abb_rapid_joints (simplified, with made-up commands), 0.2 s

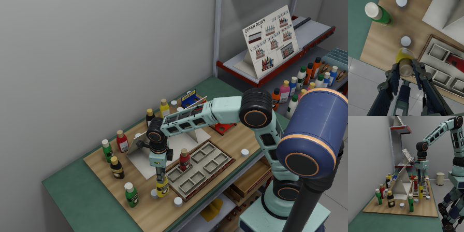R joints -35 20 1 102 0 56 -5, 421 281 191, 3 3 -100, 66 -75 0, 29. Torso joints 374. Base. Camera -199 662 1239, 57 -43 -70, -65 -76 -6
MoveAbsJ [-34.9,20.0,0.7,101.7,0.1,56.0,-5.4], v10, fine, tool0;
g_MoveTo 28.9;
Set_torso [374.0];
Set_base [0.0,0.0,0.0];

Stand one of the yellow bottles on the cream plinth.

MoveAbsJ [-29.7,18.2,-0.4,101.6,0.9,56.3,-12.1], v300, fine, tool0;
g_MoveTo 1.4;
Set_base [-0.1,-0.1,0.0];
